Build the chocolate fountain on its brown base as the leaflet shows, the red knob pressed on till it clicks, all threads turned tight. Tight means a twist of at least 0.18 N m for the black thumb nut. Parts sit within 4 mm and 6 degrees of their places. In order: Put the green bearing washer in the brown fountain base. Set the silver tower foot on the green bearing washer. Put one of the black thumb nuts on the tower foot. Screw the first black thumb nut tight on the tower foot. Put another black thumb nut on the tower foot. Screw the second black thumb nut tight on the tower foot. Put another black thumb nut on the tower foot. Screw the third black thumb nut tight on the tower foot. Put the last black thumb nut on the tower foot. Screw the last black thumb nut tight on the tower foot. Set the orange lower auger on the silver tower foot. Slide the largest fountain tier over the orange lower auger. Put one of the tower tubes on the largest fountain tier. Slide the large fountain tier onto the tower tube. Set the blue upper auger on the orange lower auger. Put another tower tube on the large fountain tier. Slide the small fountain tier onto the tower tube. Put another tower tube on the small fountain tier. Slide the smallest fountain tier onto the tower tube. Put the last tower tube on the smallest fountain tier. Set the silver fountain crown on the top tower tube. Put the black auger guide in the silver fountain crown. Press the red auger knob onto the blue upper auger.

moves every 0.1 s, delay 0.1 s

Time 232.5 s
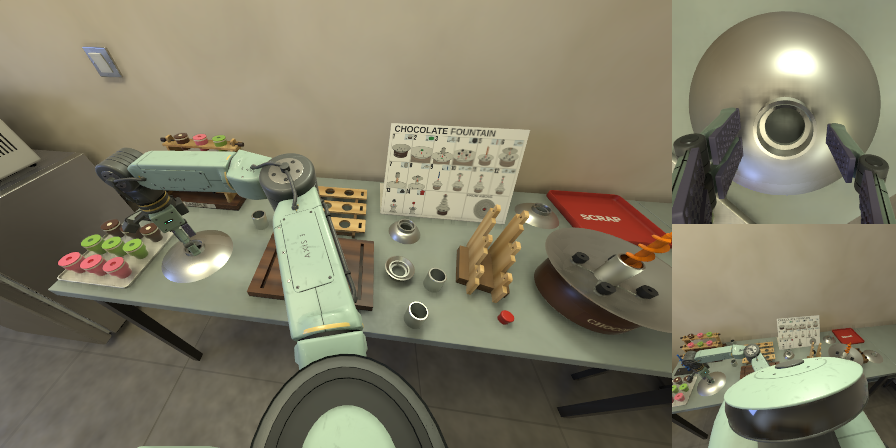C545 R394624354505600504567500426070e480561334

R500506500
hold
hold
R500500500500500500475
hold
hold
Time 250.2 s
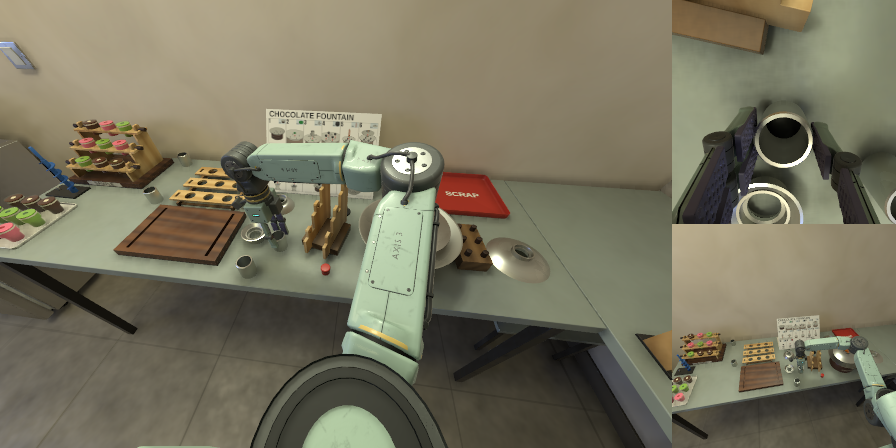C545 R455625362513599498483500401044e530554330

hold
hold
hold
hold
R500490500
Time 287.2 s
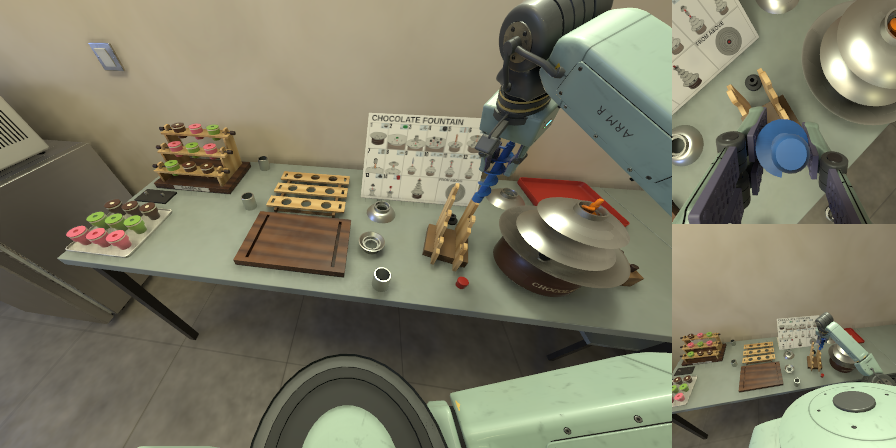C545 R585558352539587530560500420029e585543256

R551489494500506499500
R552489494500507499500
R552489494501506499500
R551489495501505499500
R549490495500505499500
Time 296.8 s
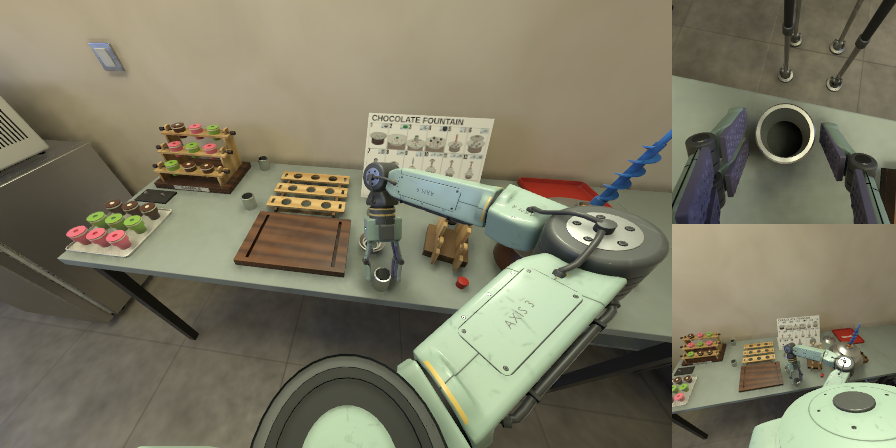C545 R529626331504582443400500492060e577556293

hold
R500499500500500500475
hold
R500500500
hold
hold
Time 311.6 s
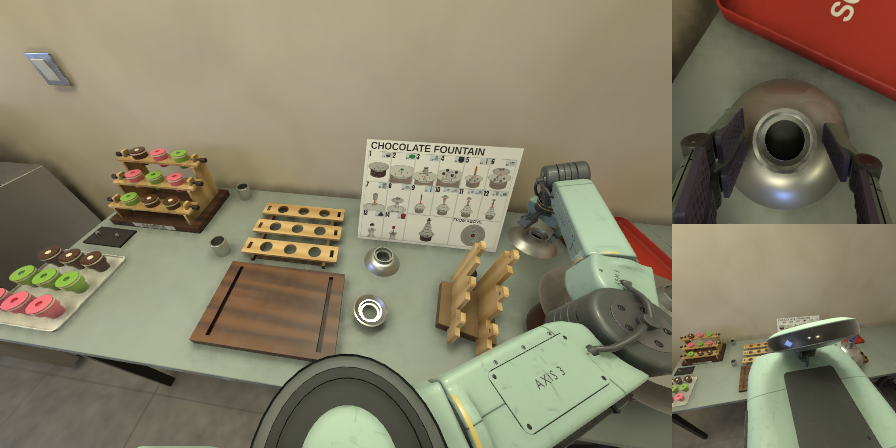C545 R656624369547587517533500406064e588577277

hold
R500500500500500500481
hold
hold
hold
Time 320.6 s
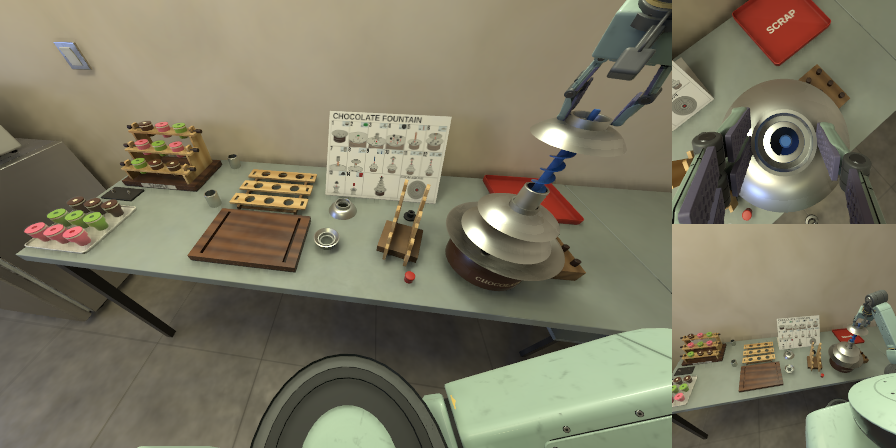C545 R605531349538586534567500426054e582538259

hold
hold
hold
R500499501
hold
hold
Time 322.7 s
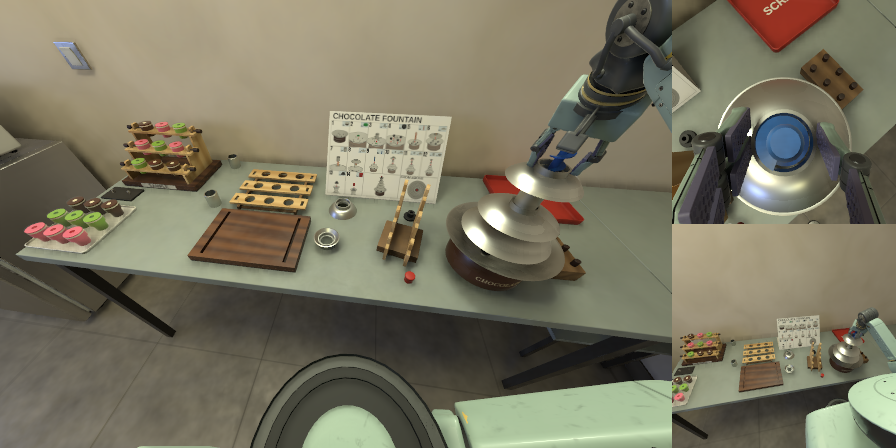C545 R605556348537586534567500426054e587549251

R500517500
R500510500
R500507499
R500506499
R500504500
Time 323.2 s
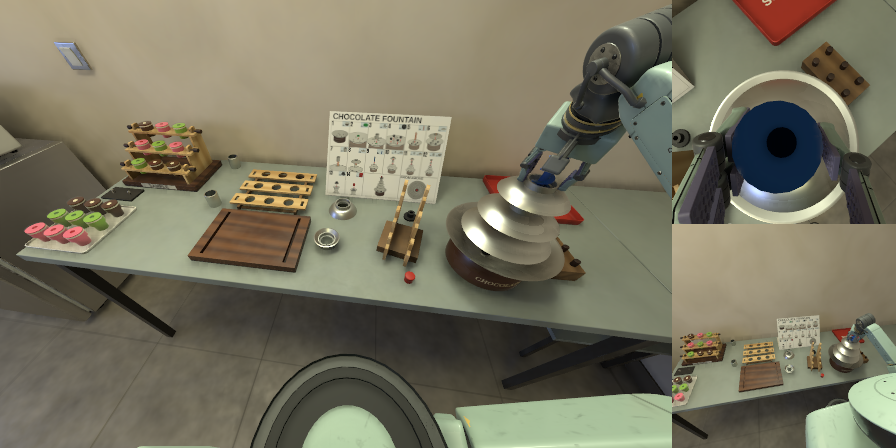C545 R606563348537586534567500426054e589554248

hold
hold
R500500500500500500510
hold
hold
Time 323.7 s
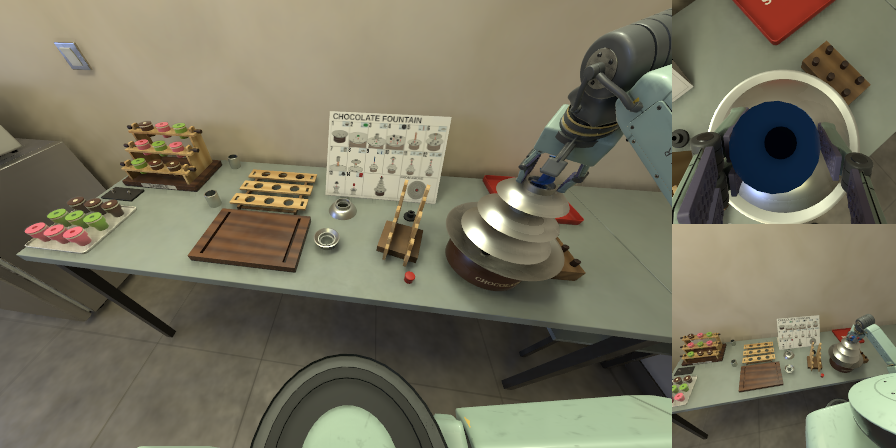C545 R606564348537586534567500426059e589554248

hold
R497496498
R492488493
R484484485e495485487
R474487477e492480476
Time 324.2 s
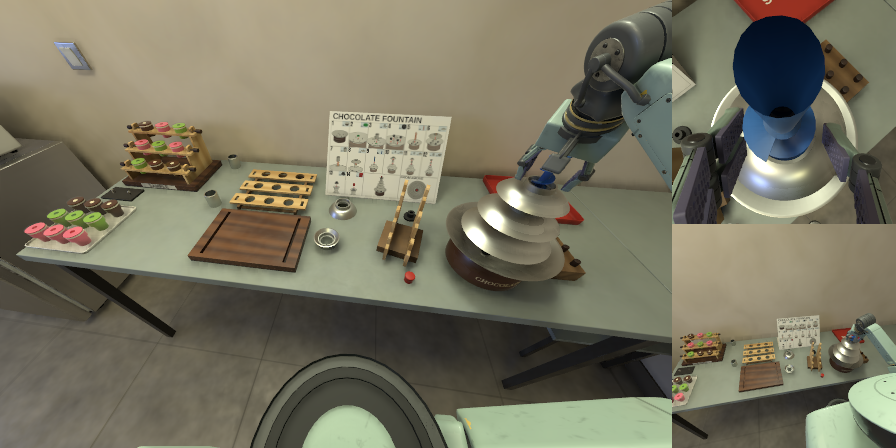C545 R603561346537586534567500426064e589553247

R470493476500498500496
R472497482499495501500
R468503495499491501500
R459509508500487501500
R451512516500485500500
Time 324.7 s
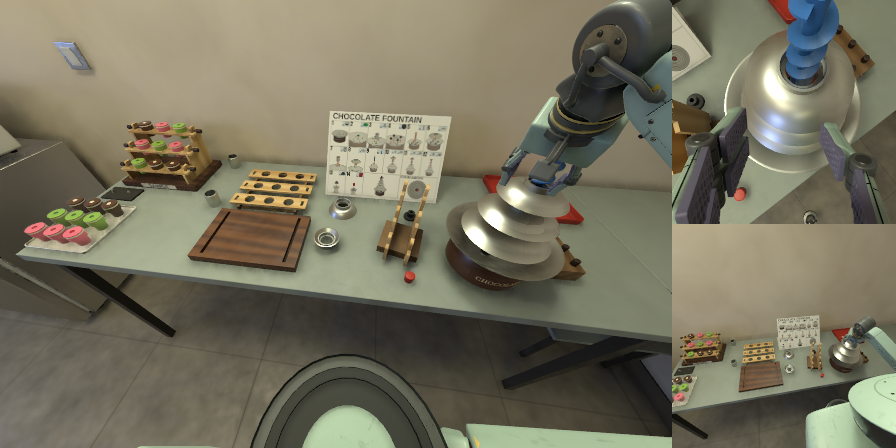C545 R586559338534586537574500433060e587548238

R450513519500486500500
R449514520500488501500
R450514520500489501500
R449514520500489500500
R450514520500490500500
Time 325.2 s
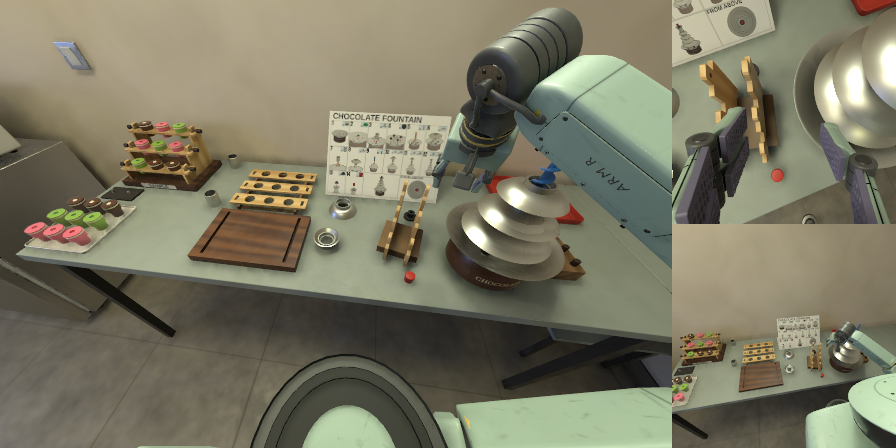C545 R561565347525586544587500451060e588549249

R451513519501491500500
R450514519501491500500
R451513518501491501500
R450514518501492501500
R449514518501492500500
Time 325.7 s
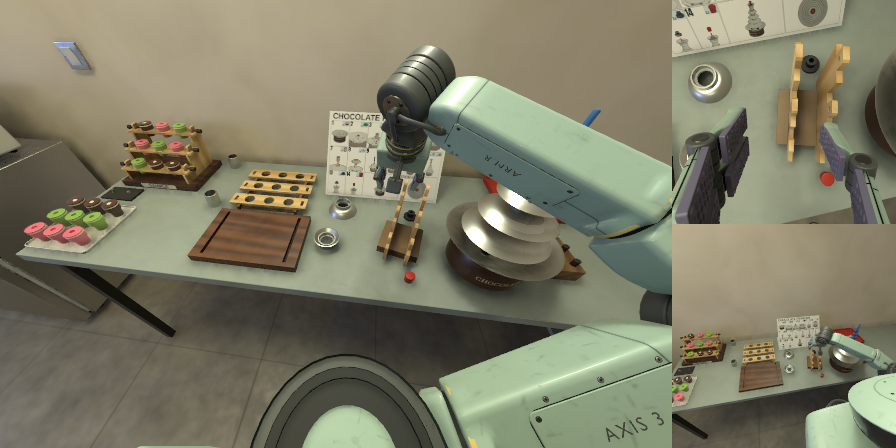C545 R531573358517586549595500468060e585546266

R449514518501492500500
R449514517501493500500e484500541
R449514517501493500500e482513549
R448514517502493500500e479513548
R449514516502494500500e476505541
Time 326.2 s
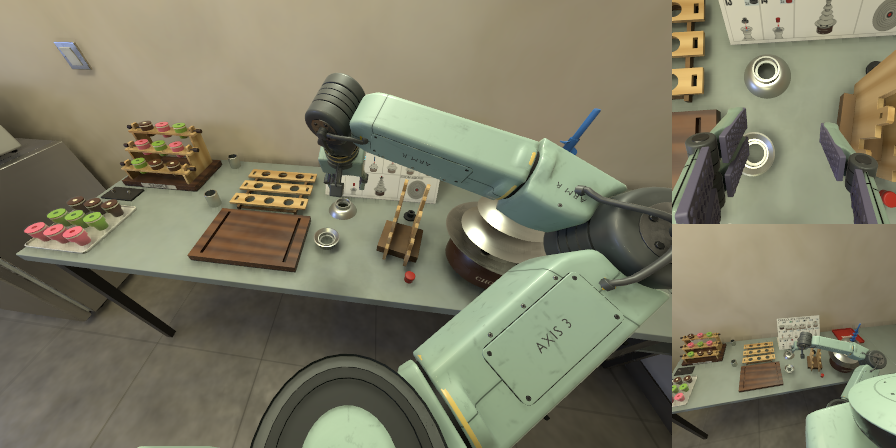C545 R503581368511585552598499481060e575546290

R450513515502494500500
R448514515502494500500
R449514515502494501500
R449513515502494501500
R450513515502495500500
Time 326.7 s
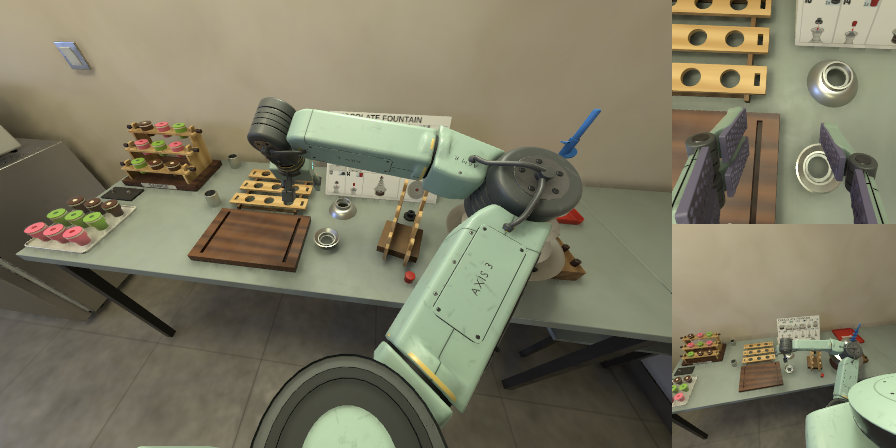C545 R475589376505583555600500492060e559546310

R449514514502495500500
R449514514501495500500e461507527
R450513515501495501500e461510525
R450513515502495501500e460510522
R448513516502495501500
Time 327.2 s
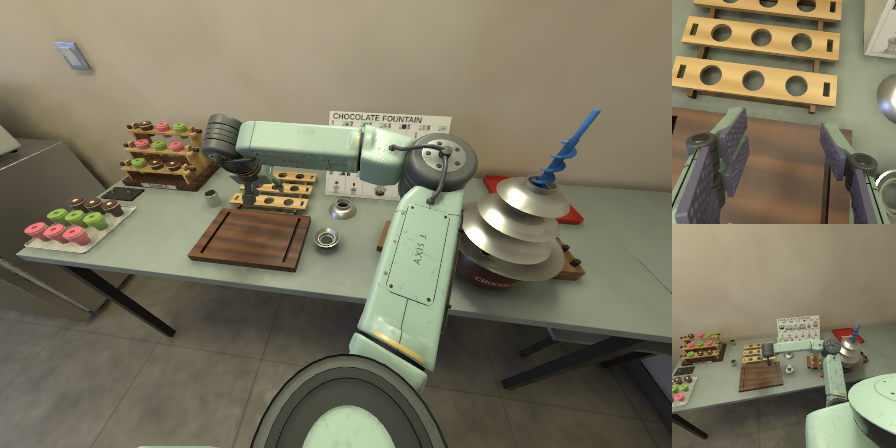C545 R447597384500582557600500501060e537549326

R450513516502495500500
R450513517501495500500
R449513518501494501500
R451512518501494501500
R451511519500495501500
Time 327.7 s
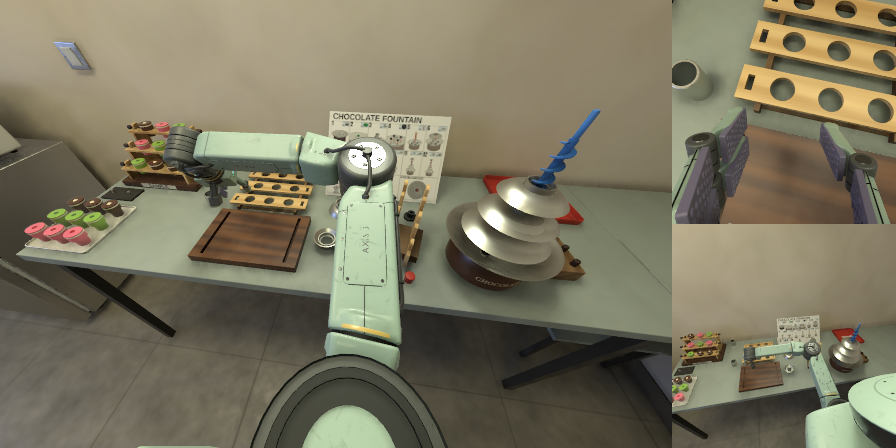C545 R418604392494581558599500511060e512554334

R451511520500495501500
R451511521500494500500
R456509521500495500500
R464508518500496501500
R473506514500497501500
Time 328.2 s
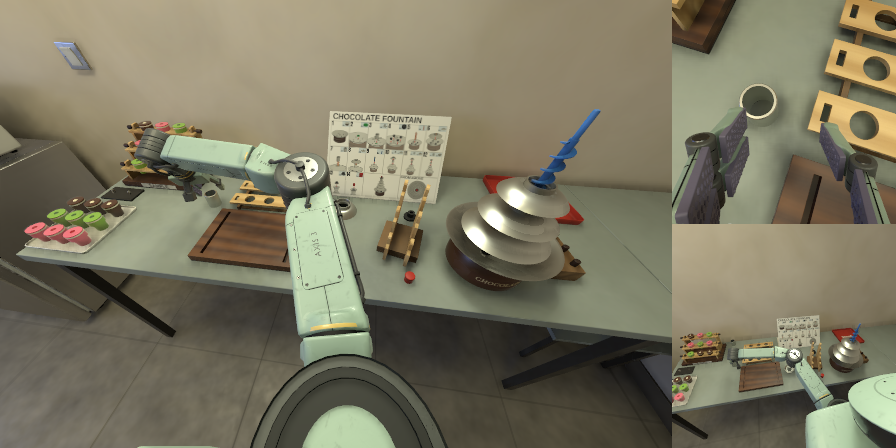C545 R395610401490582556598499519060e485561335

R484503509
R494501505
hold
hold
hold
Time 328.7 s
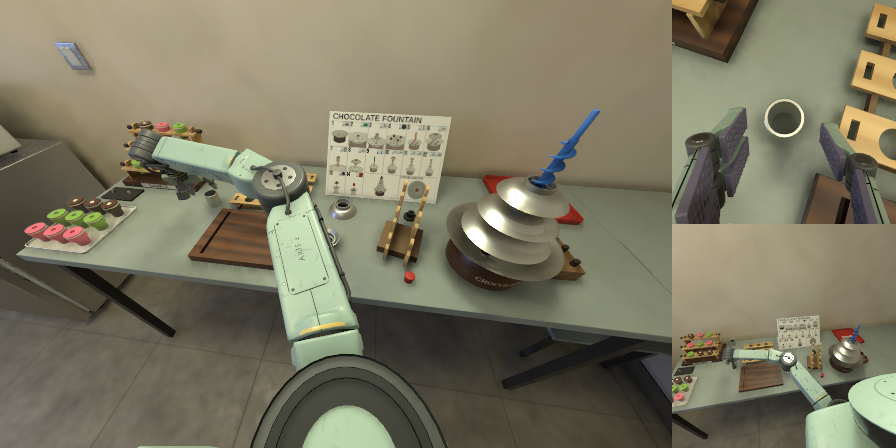C545 R386612405488582556598500521060e476564333

hold
R499510505
R497521509
R497528511
R498527510
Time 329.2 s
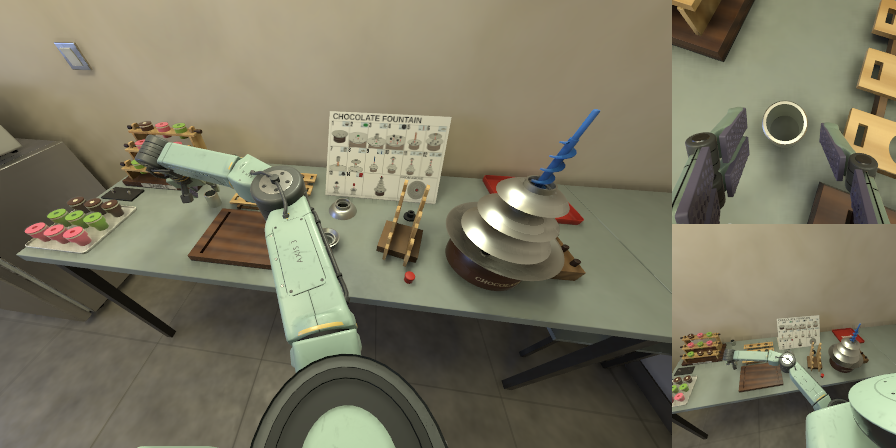C545 R386618408488582556598500521060e474566333

R498521508
R499516506
R500508503
hold
hold
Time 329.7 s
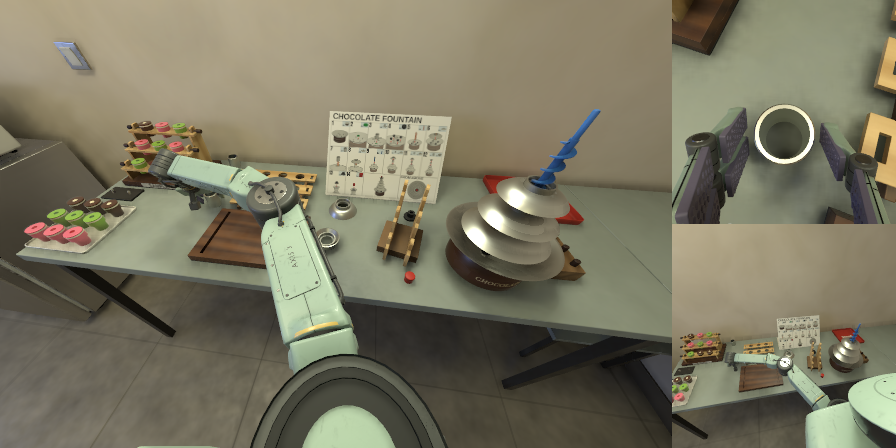C545 R385626411488582556598500521060e471572333

R500500500500500500475
hold
hold
hold
hold
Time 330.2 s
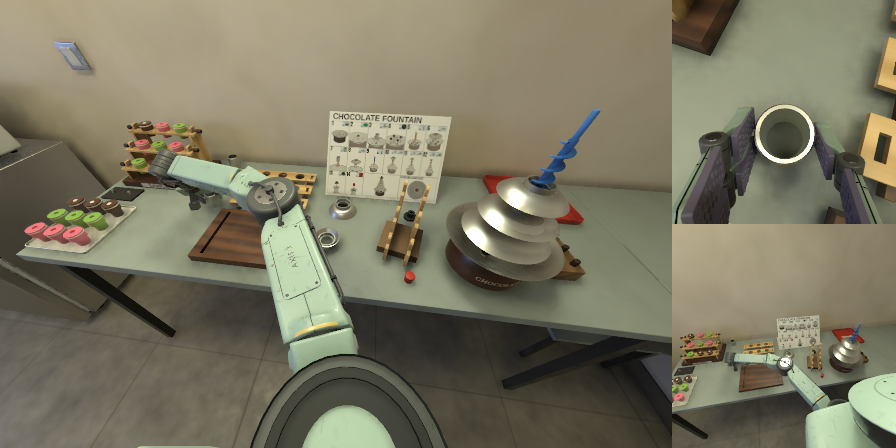C545 R385626411488582556598500521047e471572333

hold
hold
hold
hold
hold
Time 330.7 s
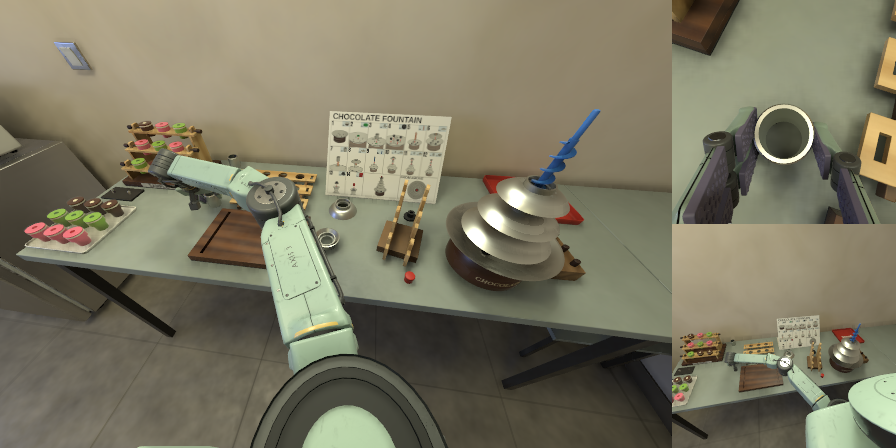C545 R385626411488582556598500521043e471572333

R500490500
R501481500
R505479498500501500500
R511484497500502499500e512493502
R522481495500503500500e525489506
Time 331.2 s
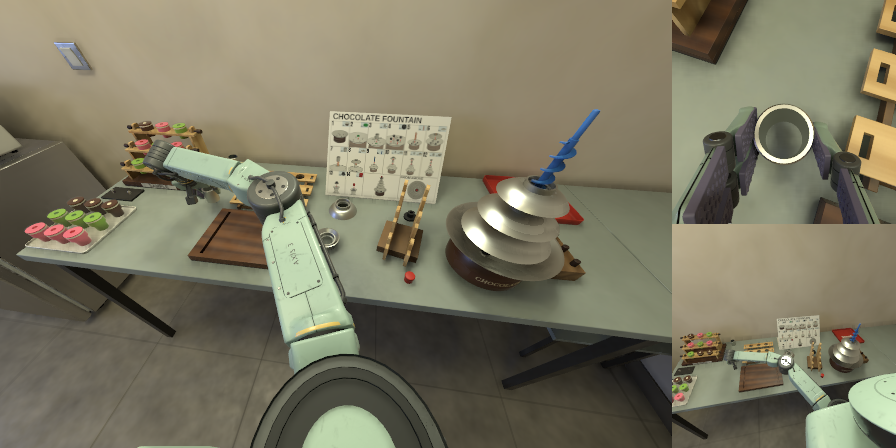C545 R386620411488582556598500521043e472569333

R532477491500504500500e537484507
R539473489500504500500e542481506
R544472487500504500500
R547471487499504500500
R547472487499504499500
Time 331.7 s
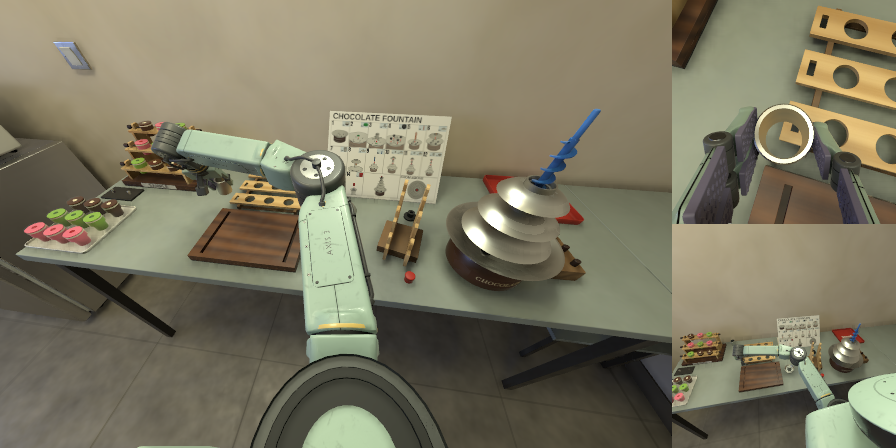C545 R406606405492581558599500514043e492560336

R546472487499505499500
R546473487499505499500
R548473486499505500500
R547473486500505500500e541485488
R546474486500505500500e538491488
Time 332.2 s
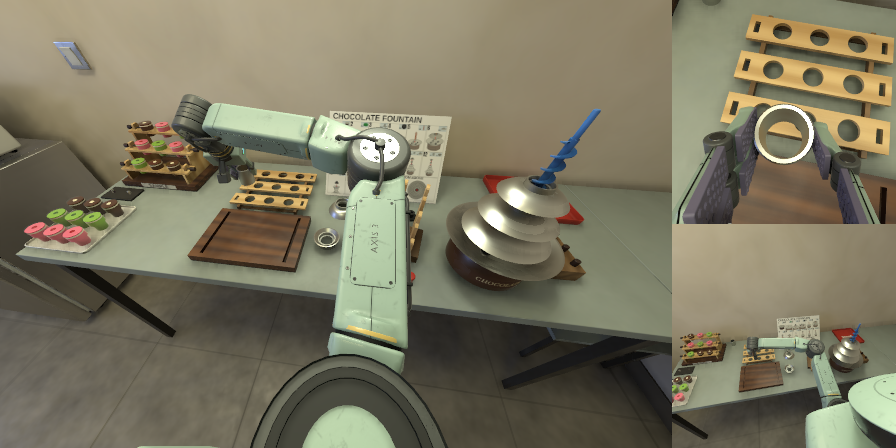C545 R431591398496581558600500506043e516549332

R547475486499505499500e537500489
R548476486499506499500e535501488
R549476487499506500500
R548476486499506500500
R550477485499507499500
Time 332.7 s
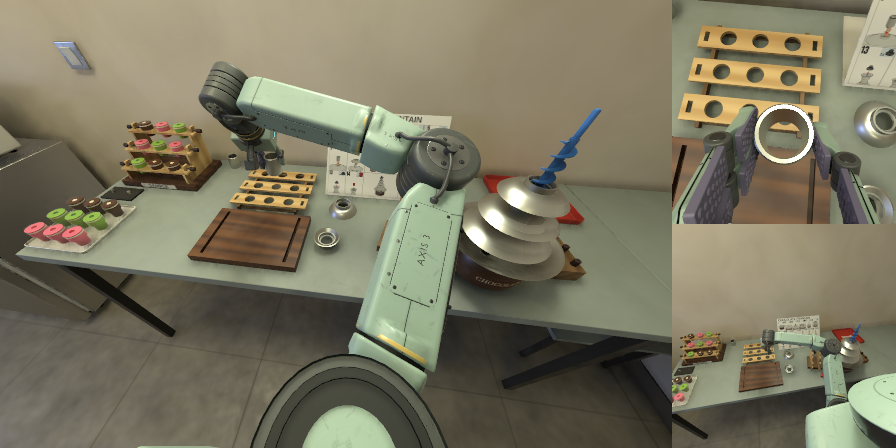C545 R457577390502582558600500496043e537546325

R549478485499508499500
R549479486499508500500
R550480485499508500500e529496476
R551481485499509500500e527497476
R550482485499510500500e525496475
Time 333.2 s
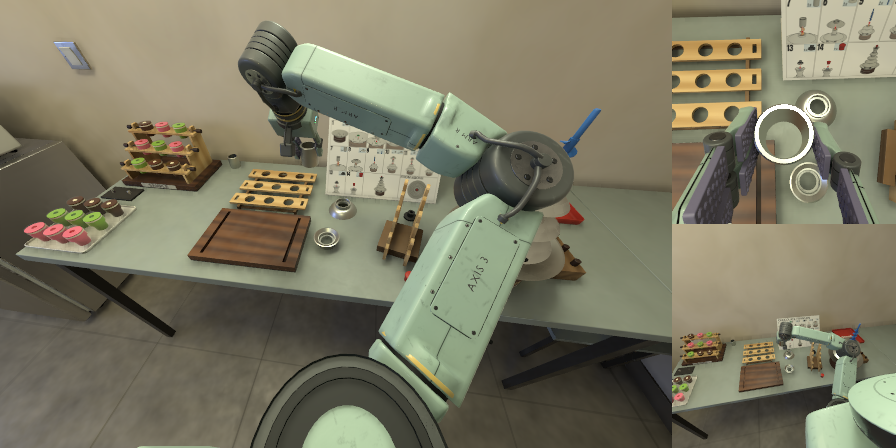C545 R484566382510582556598500482043e554542312

R551481484499510500500e525497473
R551481484499510500500
R551482484499510500500
R551482484499510500500e519490466
R551482484500511500500
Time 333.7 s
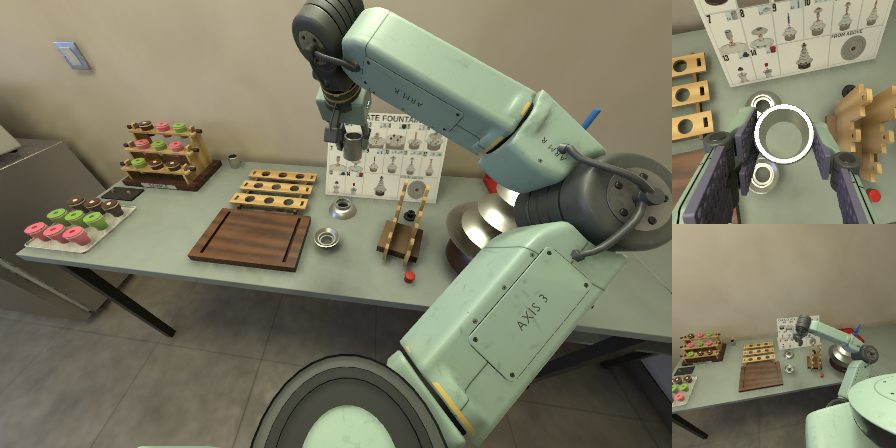C545 R511556374520583552594500465043e568540297

R550481484500510499500
R550482485500510499500
R550481485500510500500
R550479485500509500500
R550479485500509500500
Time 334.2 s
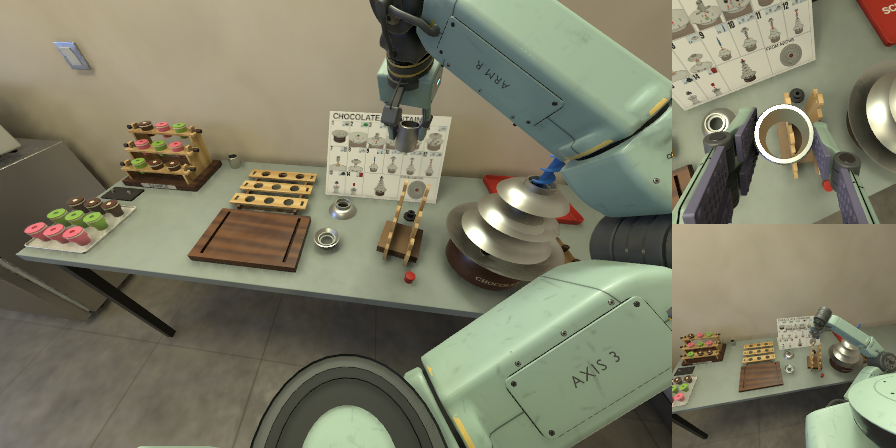C545 R539546365529583548585500448043e576538280

R549479485500509499500
R548479485500508499500e505499481
R549478485500507499500
R548478486500507499500
R547477486501507499500
